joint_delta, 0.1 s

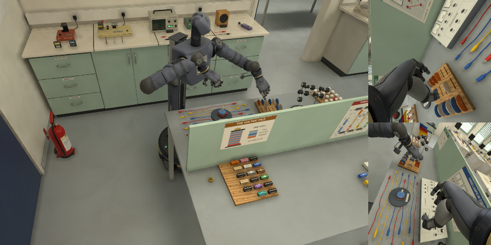R joints 133 76 -93 132 -67 76 -150, 358 -210 349, -6 9 -99, 84 54 0, 40, tips 15 9 116, 15 85 117, 7 43 74, -10 40 66, -22 39 60. L joints 53 36 -44 116 37 -93 5, 559 168 165, 24 35 -90, -78 62 3, 38, tips 15 -10 124, 15 -83 125, 6 -43 74, -10 -40 66, -21 -39 59. Torso joints 712. Base. Camera 1008 -1283 1238, -45 56 -70, 76 65 3

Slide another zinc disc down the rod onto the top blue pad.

R500500500500500500500501t500500500i500501501m500500500r500500500l500500500 L467535461499402576465501t500500500i500500500m500500499r500500500l500500500
